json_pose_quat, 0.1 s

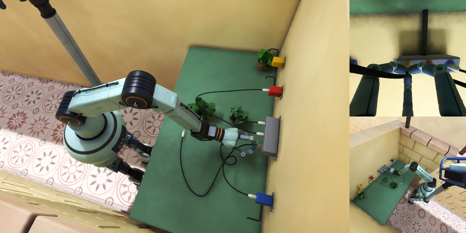R 759 87 146, 97 1 -23, 11 85 51, 8, tips 0 -12 134, 10 6 134, -12 7 133. Base. Camera 637 -284 1043, -26 42 -87, 95 28 -15
{"arm": {"position": [0.759, 0.087, 0.146], "rotation": [0.594, 0.210, 0.757, 0.174], "gripper": 0.008, "thumb": [0.000, -0.012, 0.134], "index": [0.010, 0.006, 0.134], "middle": [-0.012, 0.007, 0.133]}, "base": [0.000, 0.000, 0.000]}

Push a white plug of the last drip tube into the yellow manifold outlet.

{"arm": {"position": [0.760, 0.088, 0.148], "rotation": [0.580, 0.220, 0.767, 0.164], "gripper": 0.000, "thumb": [0.000, -0.001, 0.124], "index": [-0.005, -0.003, 0.119], "middle": [0.005, -0.003, 0.119]}}
